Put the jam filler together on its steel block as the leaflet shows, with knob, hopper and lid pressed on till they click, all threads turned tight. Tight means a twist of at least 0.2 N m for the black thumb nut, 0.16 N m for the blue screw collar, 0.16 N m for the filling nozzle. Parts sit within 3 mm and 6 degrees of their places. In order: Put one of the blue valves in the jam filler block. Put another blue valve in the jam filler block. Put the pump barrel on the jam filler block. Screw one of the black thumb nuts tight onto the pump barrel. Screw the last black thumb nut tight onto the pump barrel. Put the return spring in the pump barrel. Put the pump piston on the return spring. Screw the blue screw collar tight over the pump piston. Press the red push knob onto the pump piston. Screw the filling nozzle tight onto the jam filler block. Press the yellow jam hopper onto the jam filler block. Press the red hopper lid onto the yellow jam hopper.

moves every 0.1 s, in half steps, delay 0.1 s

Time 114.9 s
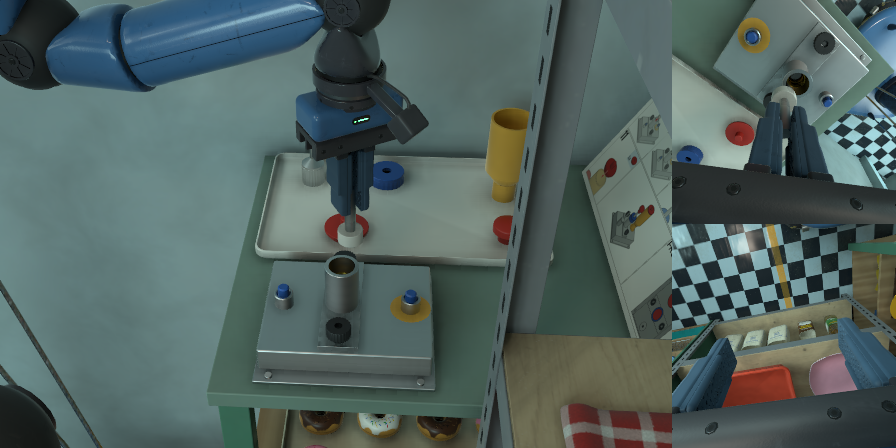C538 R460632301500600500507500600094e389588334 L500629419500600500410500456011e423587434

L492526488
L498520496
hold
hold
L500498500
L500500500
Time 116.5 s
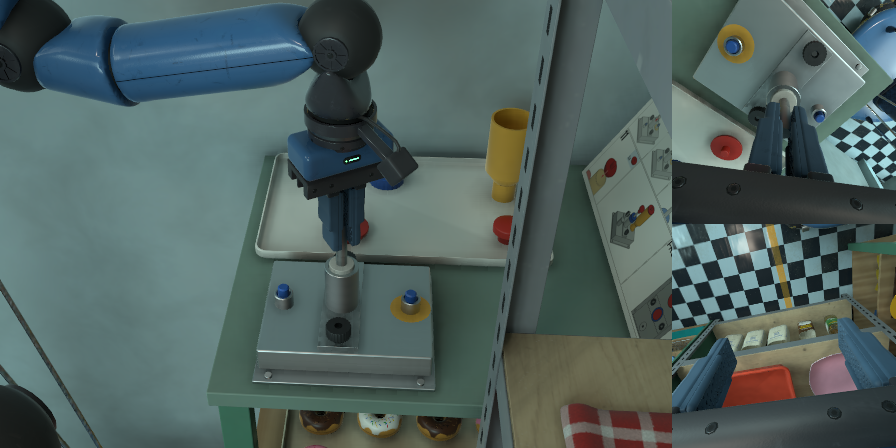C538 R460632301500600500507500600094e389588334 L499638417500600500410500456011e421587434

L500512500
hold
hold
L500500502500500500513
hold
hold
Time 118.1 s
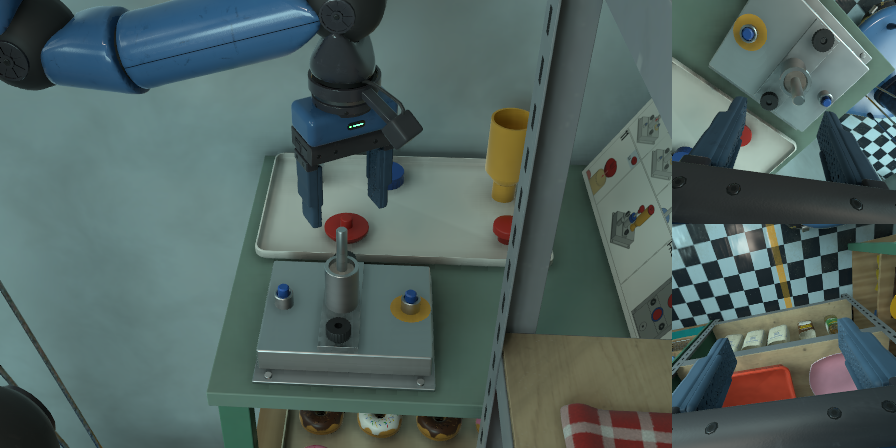C538 R460632301500600500507500600094e389588334 L501632426500600500410500456066e423587436

L525544614
L527544620
L527544622
L525546620
L527546620
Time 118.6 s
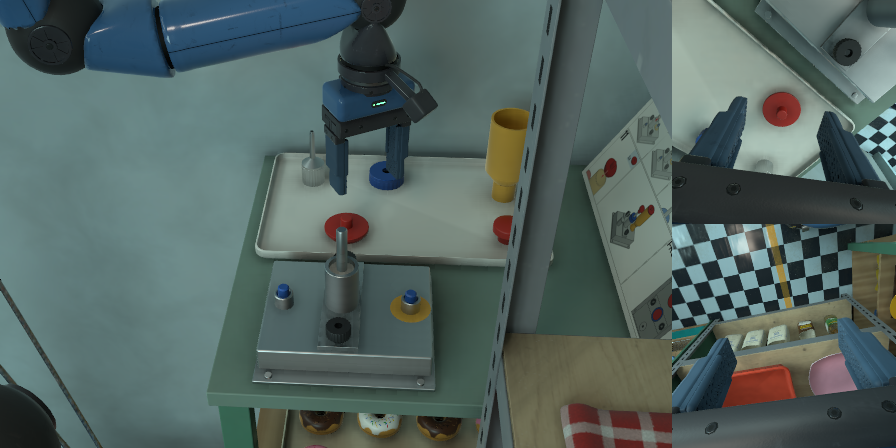C538 R460632302500600500507500600094e389588334 L507643454500600499410499456066e429586441

L527544620
L525542614
L521540602
L517536572
L508534536
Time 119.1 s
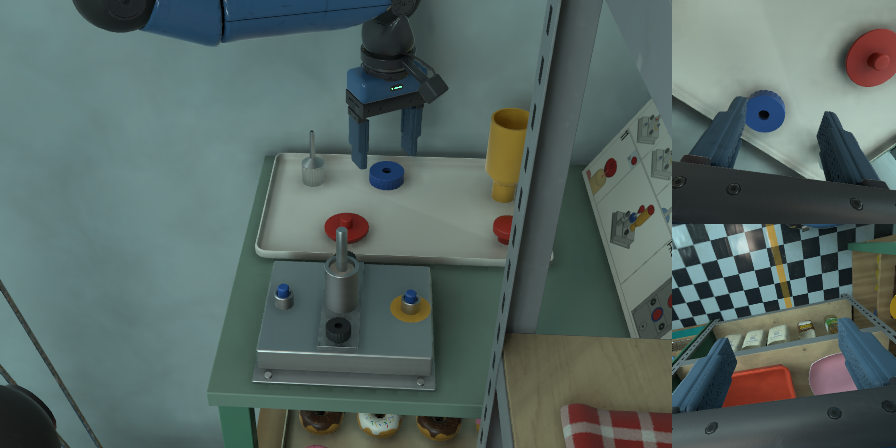C538 R461632302500600500507500600094e389588334 L514655485500600499410499456066e443579454

L502524514
hold
L502500500
hold
hold
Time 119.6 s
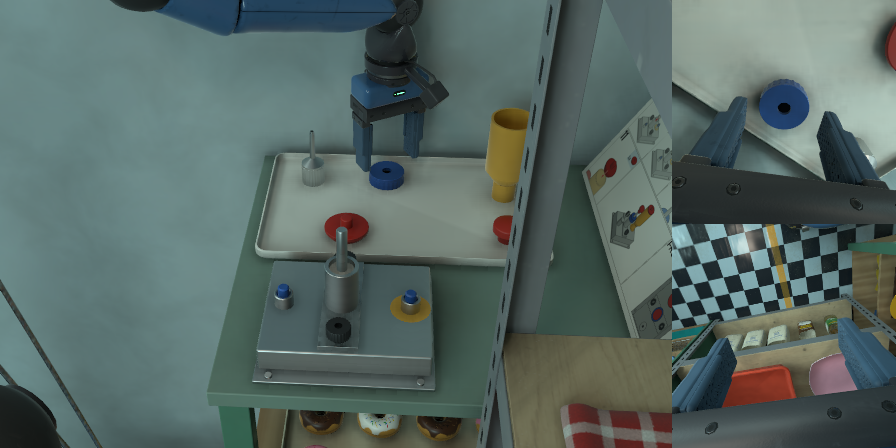C538 R460632301500600500507500600094e389588334 L515660490500600500410500456066e447576457

L500510500
L500524498
L500530498
L500530500
L498520500
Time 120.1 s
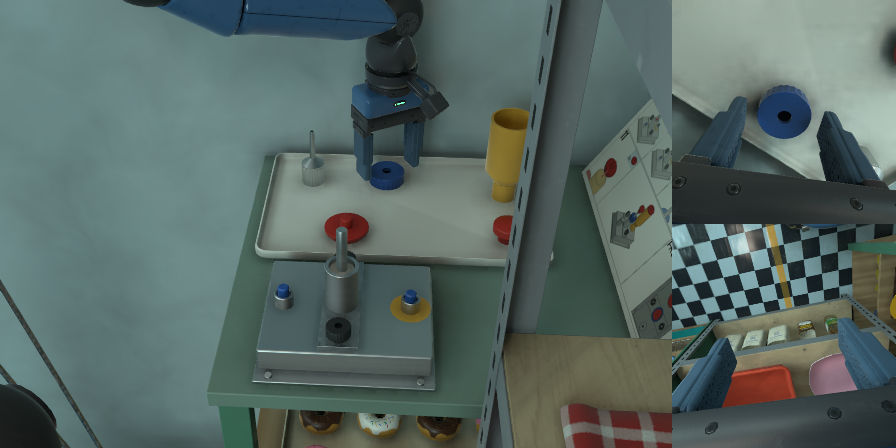C538 R461632301500600500507500600094e389588334 L515665490500600500410500456066e450574459

hold
hold
L500500500502500500460
L500500500502500500460
L500500500500500500460
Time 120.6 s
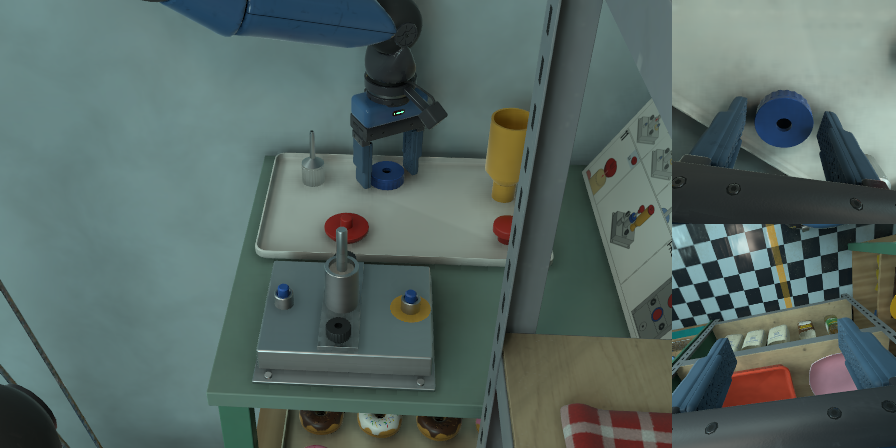C538 R460632302500600500507500600094e389588334 L515667490500600501410500456065e450574459

L500500500500500500460
L500500500500500500490
L500500500500500500490
L498500500500500500490
hold
hold
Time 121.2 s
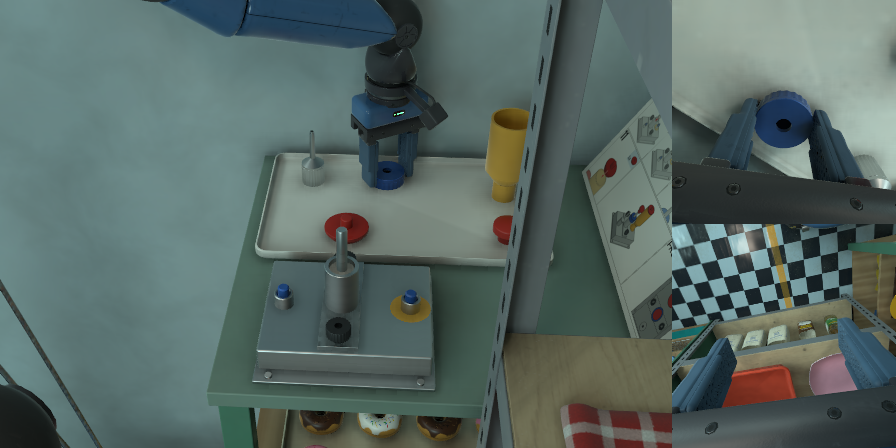C538 R460632301500600500507500600094e389588334 L515667490500600501410500456048e450574459

hold
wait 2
L500478500
L500454496
L496436474
L487428446
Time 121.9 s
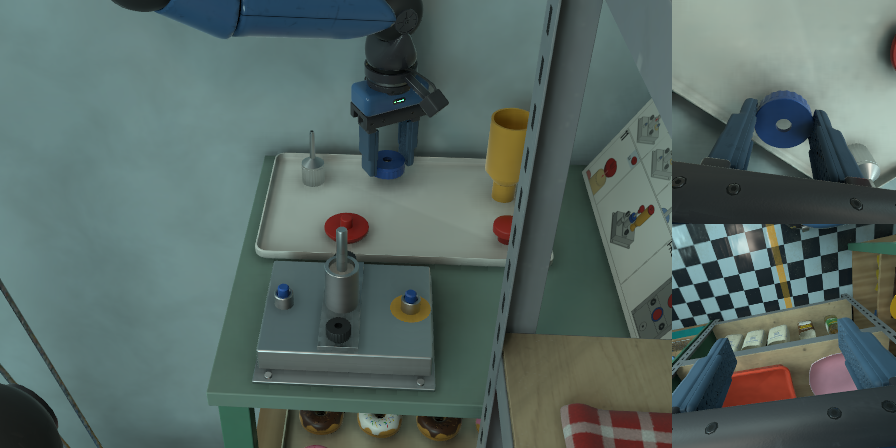C538 R461632302500600500507500600094e389588334 L515659488500600501410501456048e444578455

L479434410
L475444384
L473450374
L473450372
L473450372
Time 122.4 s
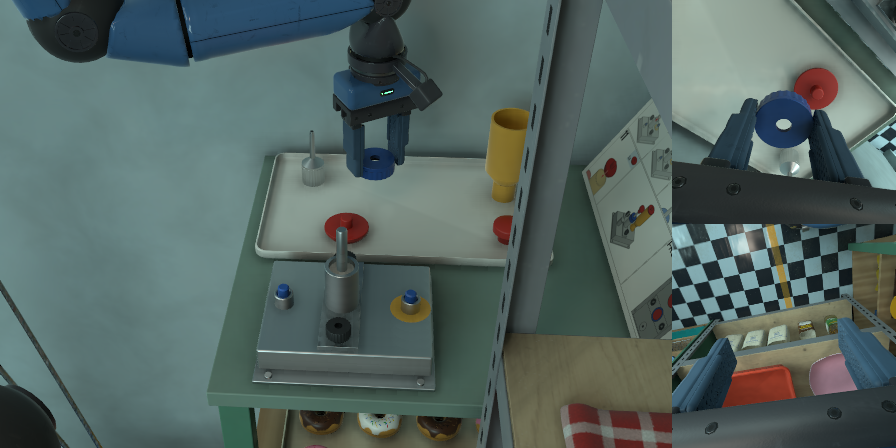C538 R460632301500600500507500600094e389588334 L508643458501600502410501456048e429585442

L473450374
L473450374
L473452376
L475456390
L479468410
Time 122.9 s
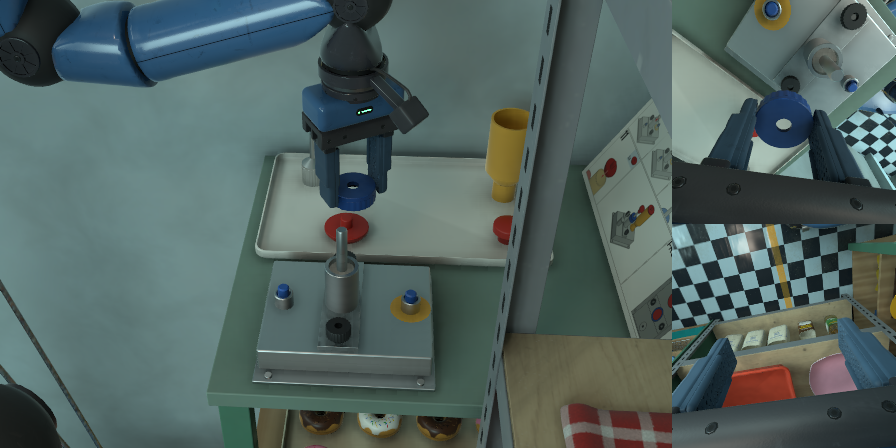C538 R460632301500600500507500600094e389588334 L501629426500600502410501456048e423587435

L487492442
L494512468
L498514486
L500506498498500500500
L500500500
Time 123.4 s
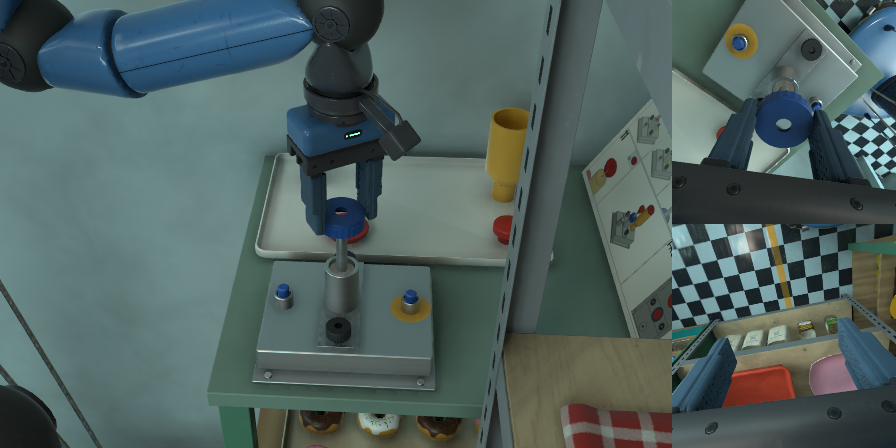C538 R461632302500600500507500600094e389588334 L499630417500600500410500456048e423587434

hold
hold
L500504500
L500510500
L500512500
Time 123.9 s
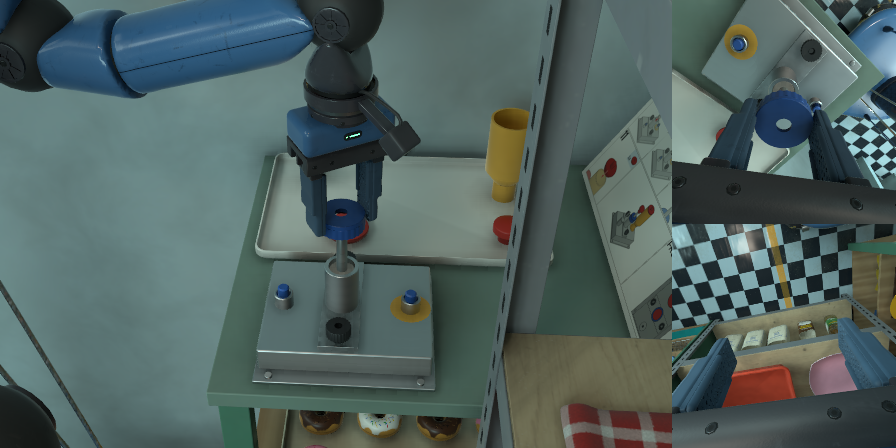C538 R460632301500600500507500600094e389588334 L499631417500600500410500456048e423587434

L500510498
L500510498
L500510500
L500510500
L500510500
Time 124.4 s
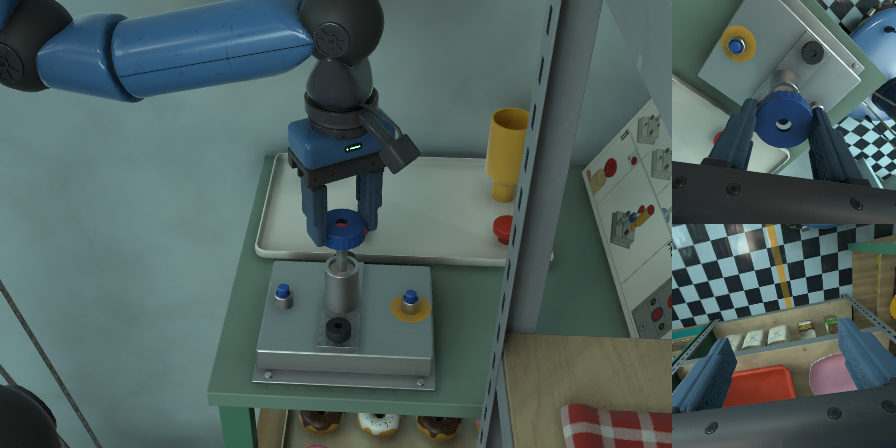C538 R460632301500600500507500600094e389588334 L499634417500600500410500456048e422587434

L500510500
L500510500
L500510500
L498512500
L498512500
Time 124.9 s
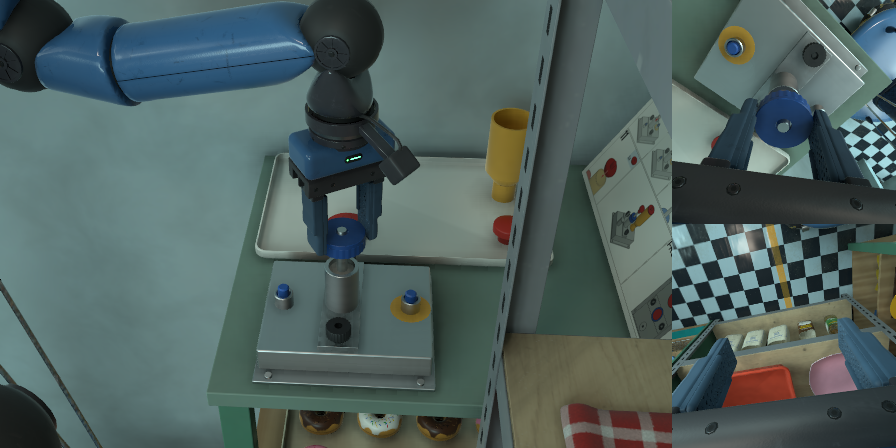C538 R461632301500600500507500600094e389588334 L499637417500600500410500456048e422587434

L500510500
L502510500
L500510502
L500510502
L500510500
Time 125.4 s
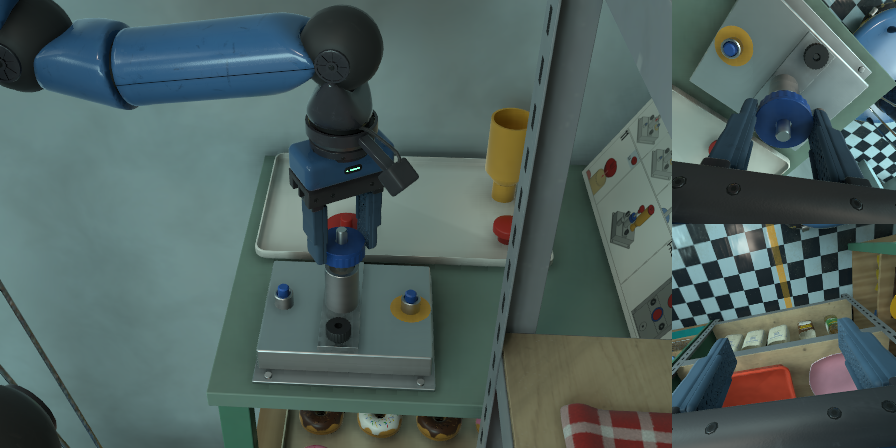C538 R461632301500600500507500600094e389588334 L499640417500600500410500456048e421587434

L500510500
L500510500
L498510500
L500510500
L500512500
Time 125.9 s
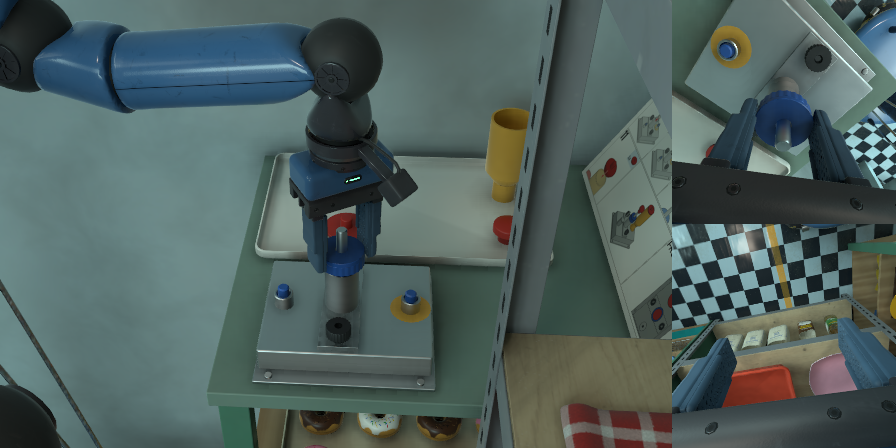C538 R461632301500600500507500600094e389588334 L499643417500600500410500456048e421587434

L500510500
L500510500
L500510500
L500508500
L500504500
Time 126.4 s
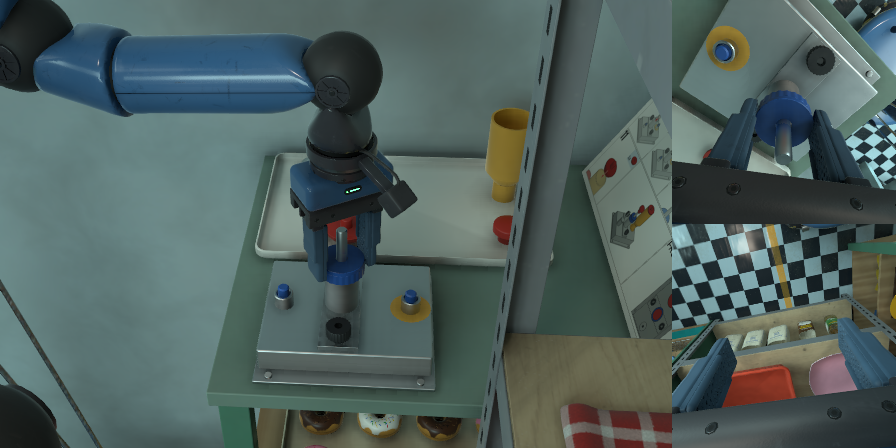C538 R460632301500600500507500600094e389588334 L499646417500600500410500456048e421587434

hold
hold
L500504500500546500500
L500502500500594500500
L500502500500612500500
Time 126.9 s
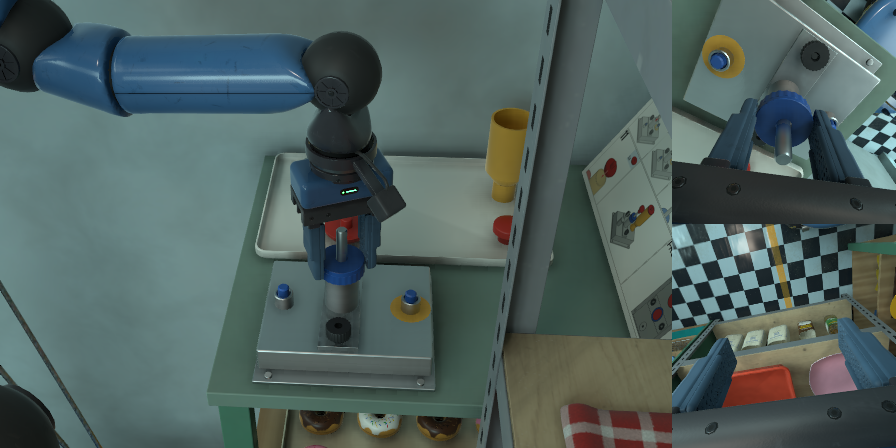C538 R460632301500600500507500600094e389588334 L499646417500600500401500488048e421587434

L500502500500614500500
L500502500500614500500
L500502500500614500500
L500502500500614500500
L502502500500614500500
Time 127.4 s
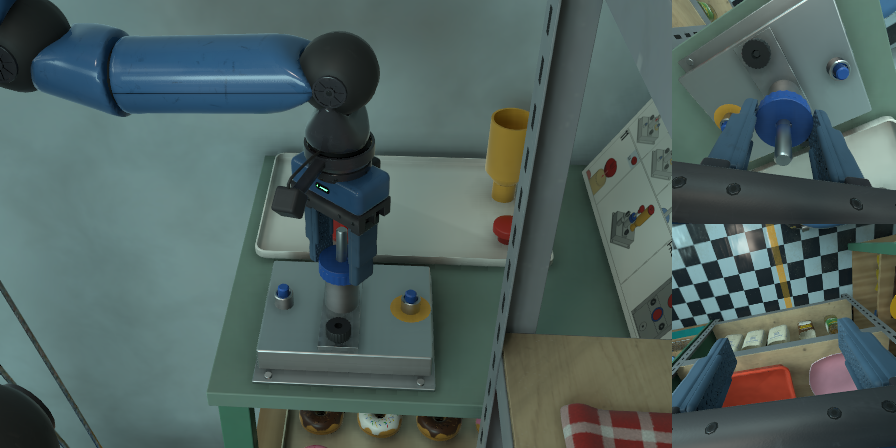C538 R460632302500600500507500600094e389588334 L499646417500600500442500582048e421587434

L502502500500614500500
L502502500500614500500
L502502500500614500500
L502502500500614500500
L502502500500614500500
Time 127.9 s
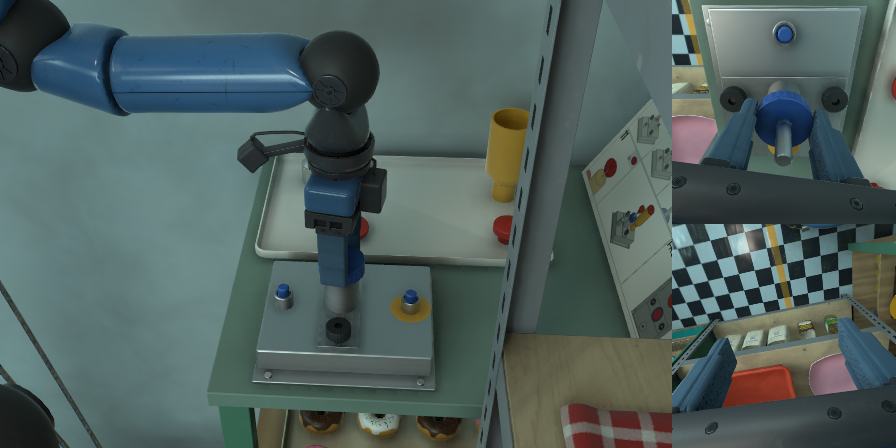C538 R460632302500600500507500600094e389588334 L499646418500600500544500590048e421587434

L502502500502614500500
L502502498502614500500
L502502498500614500500
L502502498500614498500
L502502498500614498500
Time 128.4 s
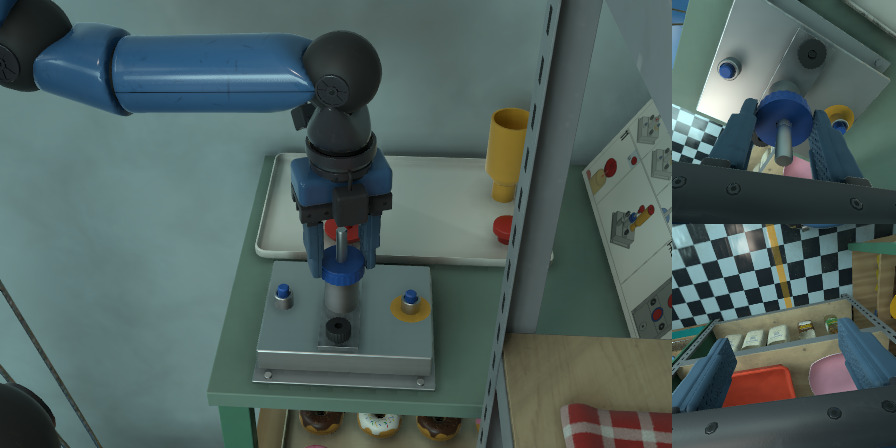C538 R460632302500600500507500600094e389588334 L499646418500600500600500505048e421587434

L502502498500614500500
L502502498500614498500
L502502498500614498500
L502502498500614500500
L500502498500614500500
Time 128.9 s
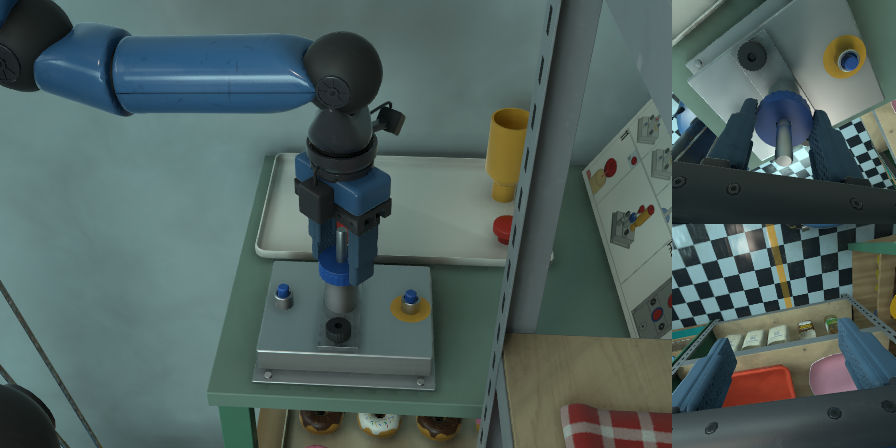C538 R460632302500600500507500600094e389588334 L499646418500600500552500415048e422587434

L500502498500606498511
L500502498500566500500
L500500498500524500500
hold
hold
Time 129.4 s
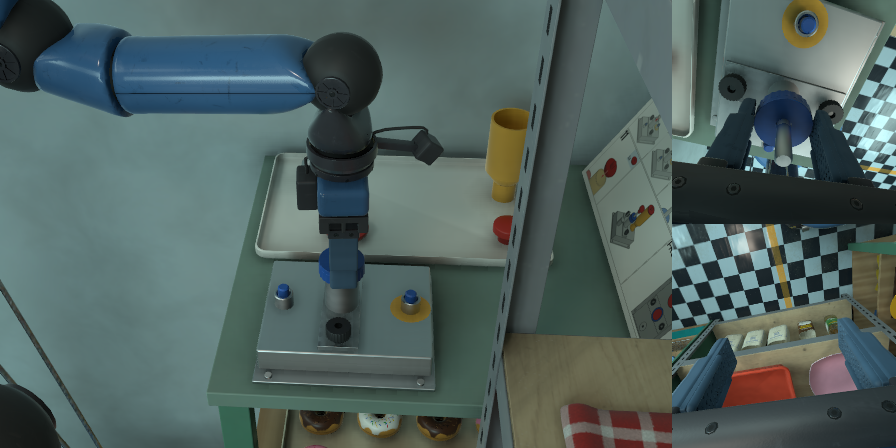C538 R460632302500600500507500600094e389588334 L499646417500600500503500400059e421587434

hold
L500500500
hold
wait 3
L498498500500452500500
L498498500500402500500
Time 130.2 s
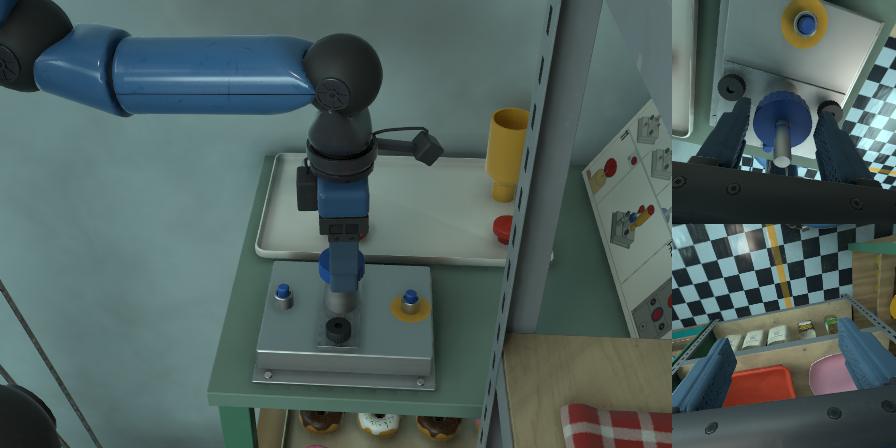C538 R461632301500600500507500600094e389588334 L499646417500600500518500402059e421587434

L498500500500384500500
L500500500500382500500
L500500500500382500500
L500500500500382500500
L500500500500384500500
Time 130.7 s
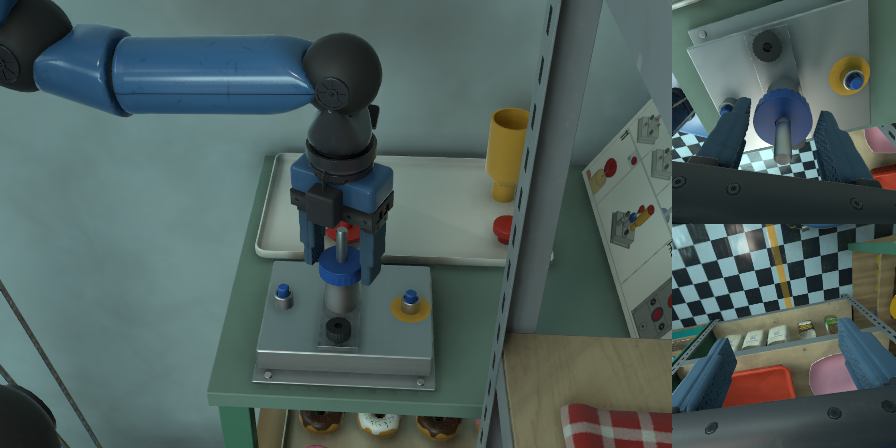C538 R460632301500600500507500600094e389588334 L499646417500600500596500473059e421587434

L500498500500384500500
L500498500500384500500
L500500500500382500500
L500500500500382500500
L500500500500384500500
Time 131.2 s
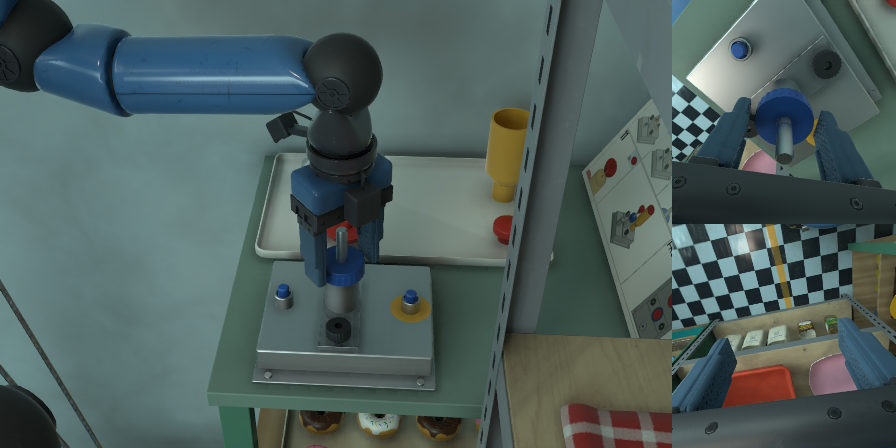C538 R460632301500600500507500600094e389588334 L499646417500600500567500574059e421587434

L500500500500382498500
L498500500500382498500
L498498500498382500500
L500498500498382500500
L500500500500384500500
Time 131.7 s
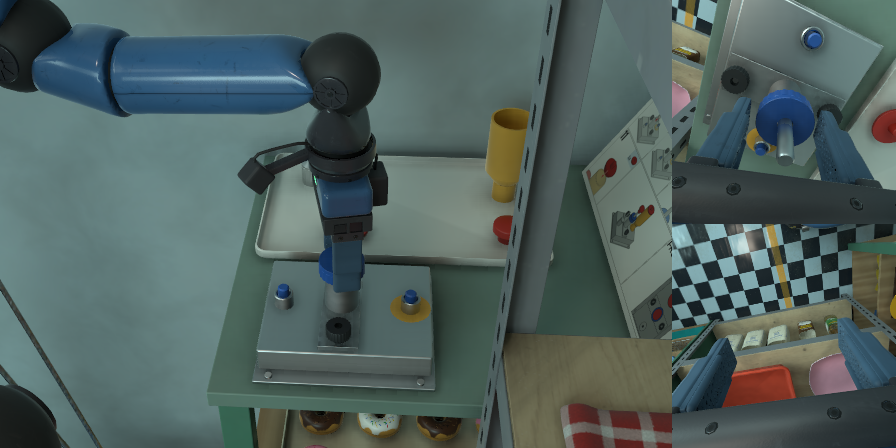C538 R460632301500600500507500600094e389588334 L499646417500600500463500593059e421587434

L500500500500384500500
L500500500500384500500
L500500500500382500500
L500500500498382500500
L500498500498384500500
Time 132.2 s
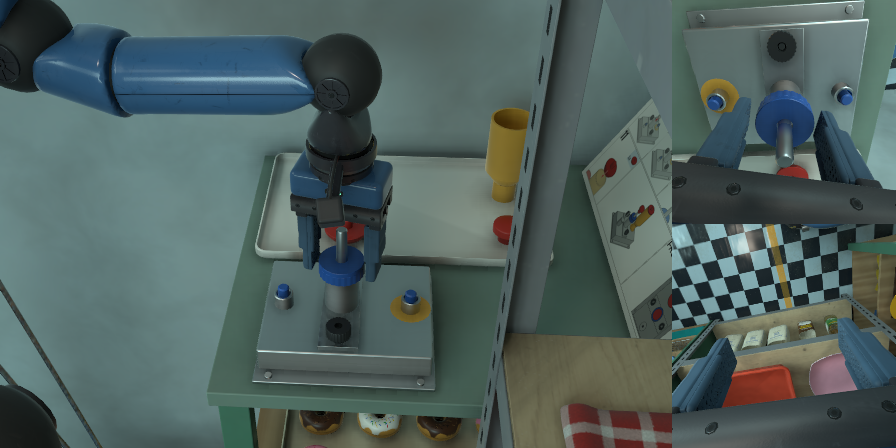C538 R461632301500600500507500600094e389588334 L499646417500600500402500518059e421587434

L498498502500384500500
L500500500500382500500
L500500500500382500500
L500500500500392500460
L500500500500432500460
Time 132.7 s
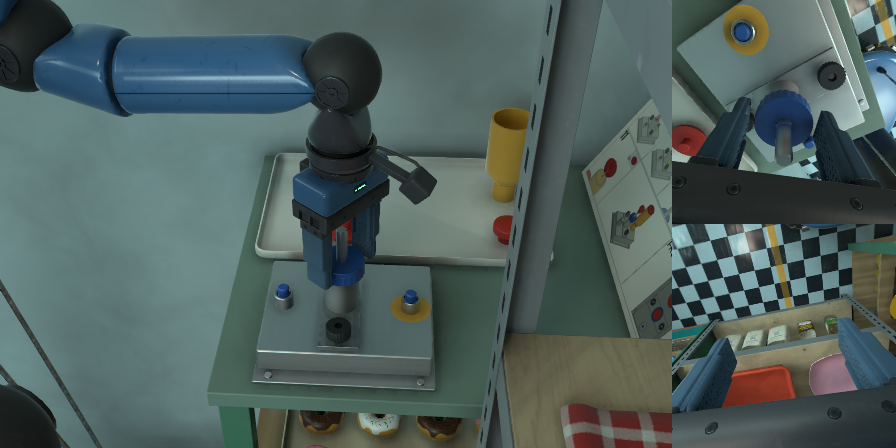C538 R461632301500600500507500600094e389588334 L499646417500600500447500415059e421587434

L500500500500476500460
hold
L500498500500500500460
L500498500500500500490
L500498500500502500490
L500498500500502500490
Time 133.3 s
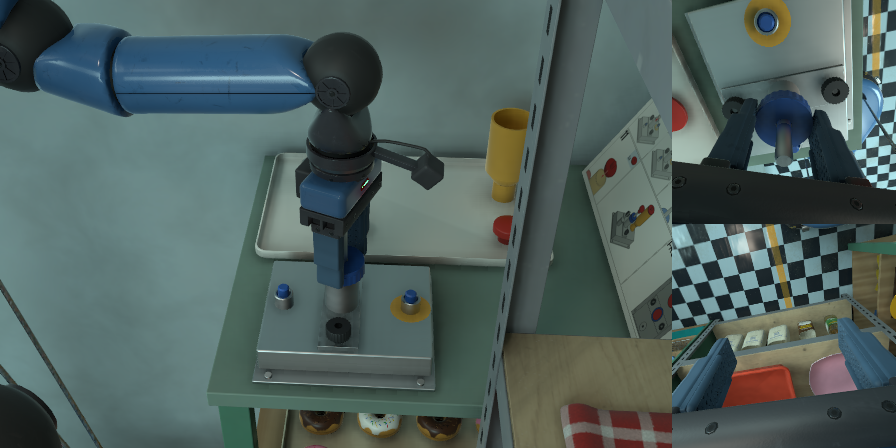C538 R461632301500600500507500600094e389588334 L499646417500600500457500410048e421587434

hold
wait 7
L500498500500548500500
L498498500500598500500
L498498500500616500500
L500498500500618500500
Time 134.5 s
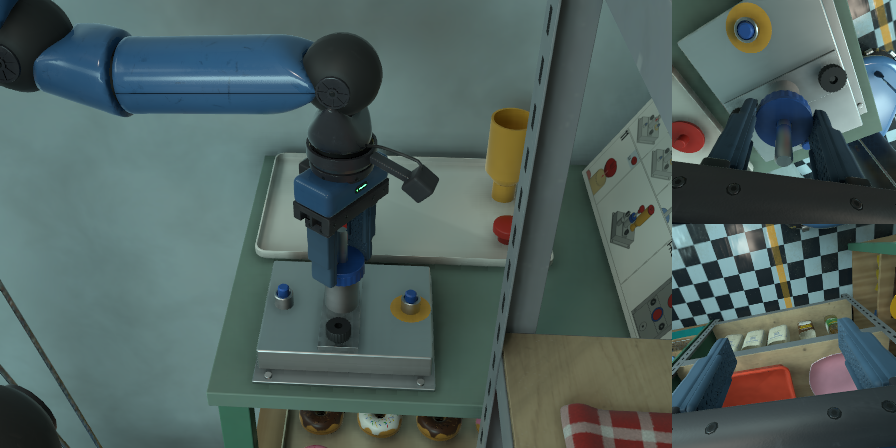C538 R461632301500600500507500600094e389588334 L499647417500600500420500440048e421587434

L500498500500616500500
L500498500500616498500
L500498502500618498500
L500498502500618500500
L500498500500618500500
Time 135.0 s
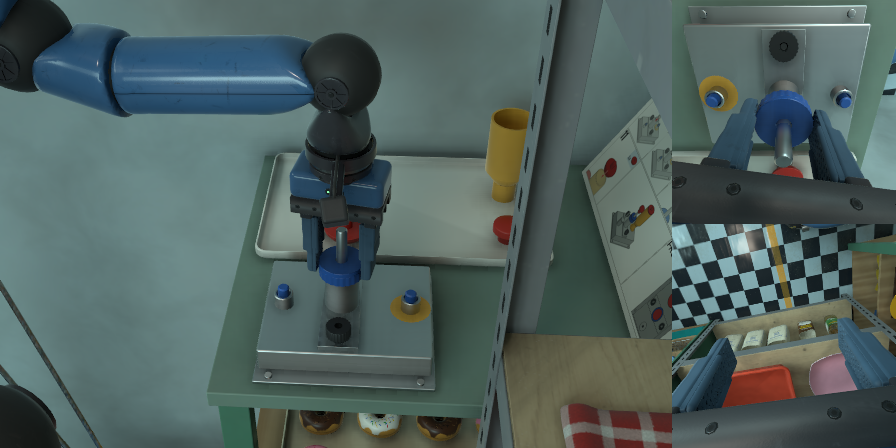C538 R461632301500600500507500600094e389588334 L499647417500600500411500546048e421587434

L502498500500616498500
L502498500500616498500
L502498500500618500500
L502498500500618500500
L502498500500618498500
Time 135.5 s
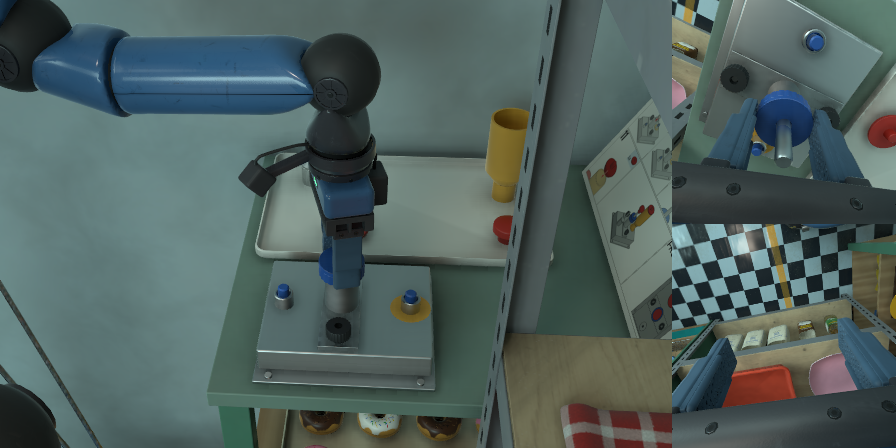C538 R460632302500600500507500600094e389588334 L499647418500600500502500600048e421587434

L502498500500618498500
L502498500500618500500
L502498498500616500500
L502498498500616500500
L502498498500618500500
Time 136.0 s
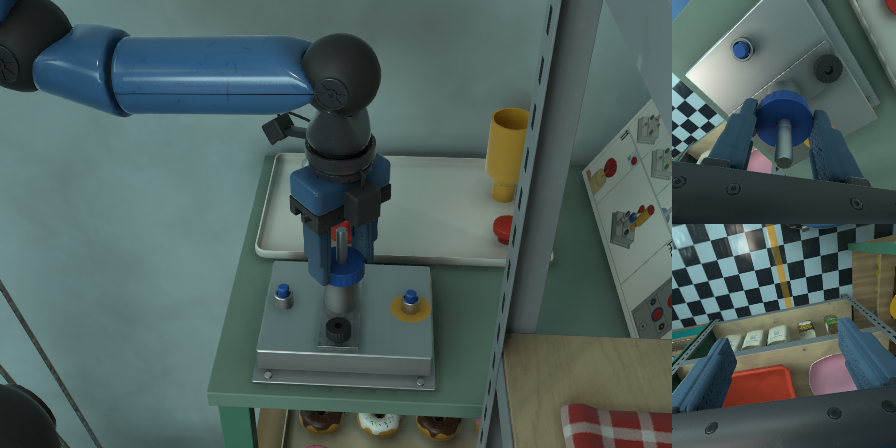C538 R460632302500600500507500600094e389588334 L499647418500600500590500543048e421587434

L500498498500618500500
L500496498500618500500
L500496498500618500500
L500496498500618500500
L500496498500618500500
